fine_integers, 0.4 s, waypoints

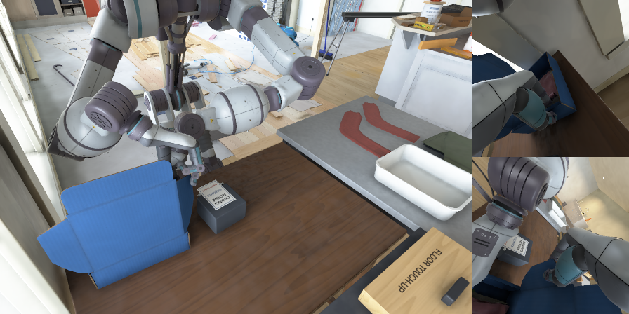R 608 -299 233, 36 -2 -93, 25 97 8, 3, tips 21 41 154, 24 75 155, 8 54 93. L 483 -316 64, 24 1 -97, -4 100 0, 0, tips 21 -42 153, 25 -67 155, 9 -56 79. Base. Camera 1116 -518 736, -63 47 -61, 58 82 3
60764,-29920,23260,3687,27443,388,288,2106,4146,15356,2378,7530,15513,829,5417,9318,48341,-31634,6416,-564,29029,40,0,2141,-4243,15282,2497,-6699,15451,870,-5607,7854,0,0,0

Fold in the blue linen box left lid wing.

60222,-30357,23127,1961,27194,731,238,2149,4189,15299,2387,7425,15491,824,5414,9325,48362,-31502,5947,-575,29045,93,0,2488,-5134,15063,2672,-5627,15158,871,-5609,7843,16,-1,-1
